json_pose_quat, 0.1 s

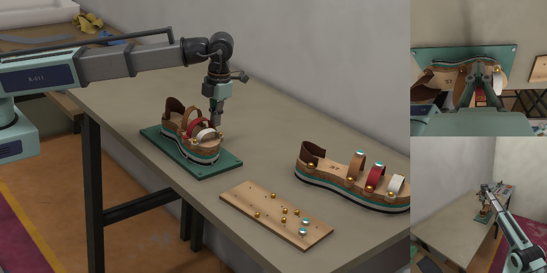R 554 -464 101, 1 0 -100, 0 -100 0, 0. Base. Camera -331 -1505 795, 56 68 -48, 80 -60 7
{"arm": {"position": [0.554, -0.464, 0.101], "rotation": [0.002, 1.000, 0.002, 0.006], "gripper": 0.000}, "base": [0.000, 0.000, 0.000]}

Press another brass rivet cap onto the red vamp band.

{"arm": {"position": [0.553, -0.464, 0.096], "rotation": [-0.001, 1.000, 0.001, 0.003]}}
